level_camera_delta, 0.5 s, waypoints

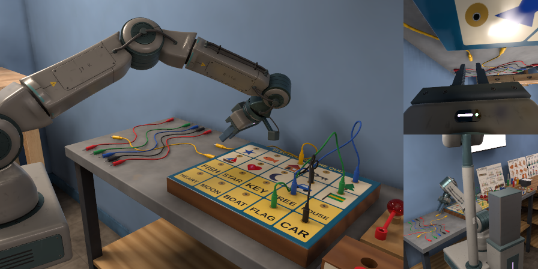R 76 355 968, -51 71 48, -68 0 -73, 24. Base. Camera 1222, 0 34 94, 100 0 0

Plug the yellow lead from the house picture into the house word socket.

R486531512503496503500 B500500500
